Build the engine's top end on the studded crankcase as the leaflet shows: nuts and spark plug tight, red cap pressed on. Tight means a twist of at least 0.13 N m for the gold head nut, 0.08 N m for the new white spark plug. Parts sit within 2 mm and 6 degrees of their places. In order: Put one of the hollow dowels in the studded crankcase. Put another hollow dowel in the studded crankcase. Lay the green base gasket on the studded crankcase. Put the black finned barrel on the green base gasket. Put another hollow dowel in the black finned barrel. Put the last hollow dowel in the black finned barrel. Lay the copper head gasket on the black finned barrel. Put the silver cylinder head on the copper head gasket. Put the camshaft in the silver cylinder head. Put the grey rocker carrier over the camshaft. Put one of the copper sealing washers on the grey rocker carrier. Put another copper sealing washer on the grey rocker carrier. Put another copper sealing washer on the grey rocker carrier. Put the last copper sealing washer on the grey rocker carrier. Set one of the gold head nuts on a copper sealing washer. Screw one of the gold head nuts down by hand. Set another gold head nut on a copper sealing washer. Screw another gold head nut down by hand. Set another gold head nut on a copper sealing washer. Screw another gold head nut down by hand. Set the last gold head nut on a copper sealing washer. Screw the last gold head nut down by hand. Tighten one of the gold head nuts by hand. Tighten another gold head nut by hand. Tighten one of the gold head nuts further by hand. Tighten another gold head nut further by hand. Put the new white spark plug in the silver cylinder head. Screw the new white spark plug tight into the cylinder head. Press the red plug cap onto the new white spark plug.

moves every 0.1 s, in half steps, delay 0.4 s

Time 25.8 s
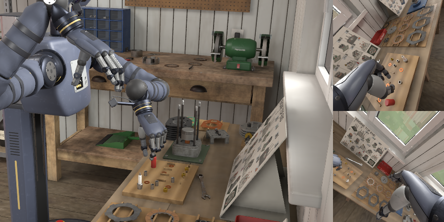C517 R463565498500600500598500480096t515488623i521606624m504606625r487607622l472604602e391578488 L492642562500600501441499581011t515472624i515436625m506456574r490460566l479461560e498610658

hold
L501510501
L504520501
L504522501
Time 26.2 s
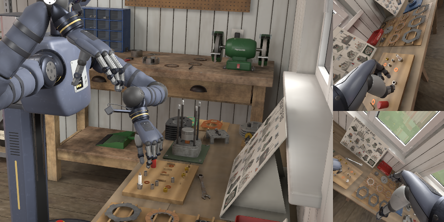C517 R463565498500600500598500480096t515488623i521606624m504606625r487607622l472604602e391578488 L491645561500600500442500581011t515472625i515435625m506456574r490460566l479461560e497612659

L501522501
L501520501501500501500e502502504
L500516500
L500508500
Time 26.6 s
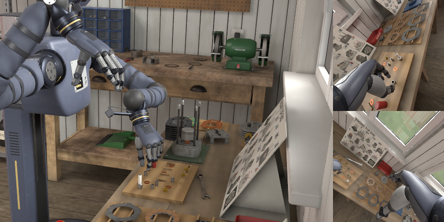C517 R463565498500600500598500480096t515488623i521606624m504606625r487607622l472604602e391578488 L492648561500600500442500581011t515472625i515435625m506456574r490460566l479461560e496613659

hold
hold
Lt500494500i500505500
hold
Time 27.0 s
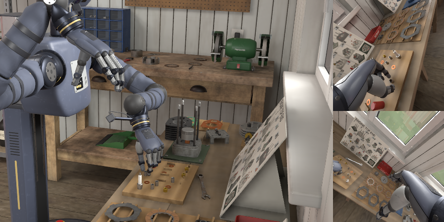C517 R463565498500600500598500480096t515488623i521606624m504606625r487607622l472604602e391578488 L492652561500600501442499581011t515472625i515435625m506456574r490460566l479461560e496614660

Lt500494500i501505500
Lt500495500i501506500
Lt500495500
Lt500498500i500503500
Lt500495498i500505498m500500499r500500499l500500499
